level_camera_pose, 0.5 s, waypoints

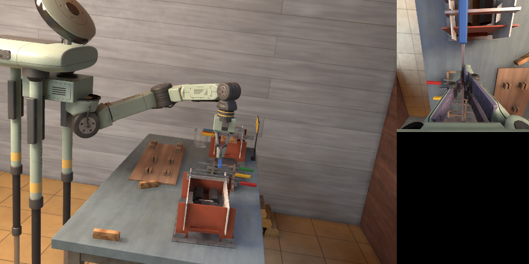R 141 475 1478, 0 100 0, -100 0 7, 4. Base. Camera 659, 3 26 96, 99 -11 0
R535619620500600500400500507004 B500500500

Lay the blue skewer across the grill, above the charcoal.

R528617589500600500432500574000
